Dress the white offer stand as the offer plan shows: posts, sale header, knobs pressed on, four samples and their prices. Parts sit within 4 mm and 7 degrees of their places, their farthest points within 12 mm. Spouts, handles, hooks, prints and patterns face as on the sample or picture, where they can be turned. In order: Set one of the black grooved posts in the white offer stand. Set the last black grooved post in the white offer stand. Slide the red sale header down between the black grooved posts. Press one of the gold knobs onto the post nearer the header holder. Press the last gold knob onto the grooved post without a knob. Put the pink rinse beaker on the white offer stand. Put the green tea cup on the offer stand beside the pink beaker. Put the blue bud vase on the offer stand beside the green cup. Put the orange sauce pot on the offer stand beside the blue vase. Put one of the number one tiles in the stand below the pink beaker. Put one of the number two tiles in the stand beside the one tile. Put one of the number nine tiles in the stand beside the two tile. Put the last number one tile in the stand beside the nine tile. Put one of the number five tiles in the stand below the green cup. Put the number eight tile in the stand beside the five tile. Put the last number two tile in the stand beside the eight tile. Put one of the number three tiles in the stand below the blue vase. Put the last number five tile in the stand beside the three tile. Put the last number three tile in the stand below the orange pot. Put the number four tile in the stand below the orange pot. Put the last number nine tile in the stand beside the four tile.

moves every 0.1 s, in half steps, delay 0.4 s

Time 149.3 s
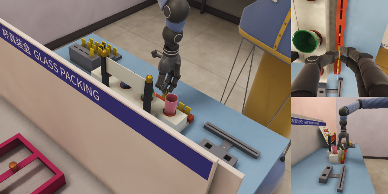C540 R537708511501600503566497576000t500488677i515510678m485511678e499579600

R503508501501506502500
R503510501501506502500
R503510498500506500500
R503508498
R503508501
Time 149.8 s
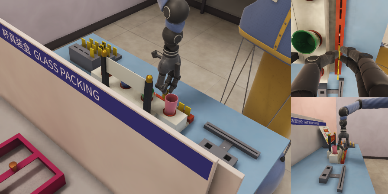C540 R537709510501600503567497574000t500488677i515510678m485511678e499579600

R503508501
R502508499
R502510499
R503510501
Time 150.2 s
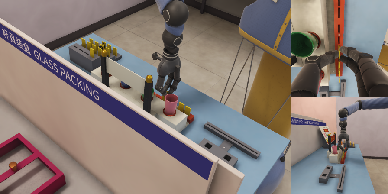C540 R537712510501600503570497571000t500488677i515510678m485511678e498581599

R503508501
R502504499499500503500
hold
R503498498
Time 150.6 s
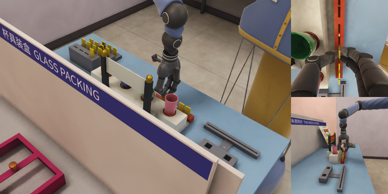C540 R537714510501600503570497571000t500488677i515510678m485511678e498583598

hold
Rt500509497i500493497m500493497
Rt500504499i500497499m500497499
R503496501t500499500i500501500m500501500
